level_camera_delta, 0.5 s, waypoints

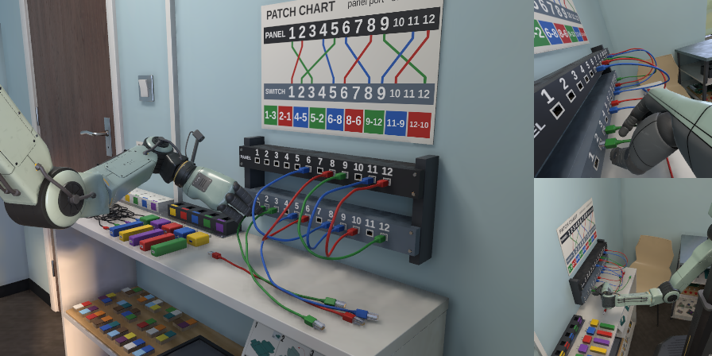R -33 292 1050, 68 62 39, 50 0 -87, 11, tips 20 35 149, 20 78 150, 8 53 86, -14 48 79. Base. Camera 411, 0 20 98, 100 0 0

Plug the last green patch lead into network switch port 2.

R501501499500500500491t500506500i501494500m500500503 B500500500
